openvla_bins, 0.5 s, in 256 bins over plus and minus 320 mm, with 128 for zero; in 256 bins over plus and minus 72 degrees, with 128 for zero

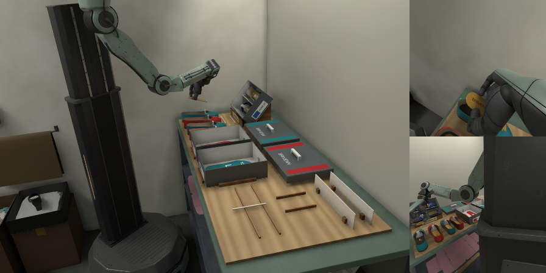R -78 -230 1972, -30 90 31, -27 -39 88, 21, tips 22 28 129, 23 83 131, 8 53 82, -14 50 73. Base. Camera 767, -7 -91 -41

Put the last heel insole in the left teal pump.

122 123 133 127 131 134 40 128 128 128 128 128 128 128 128 128 128 128 128 128 128 128
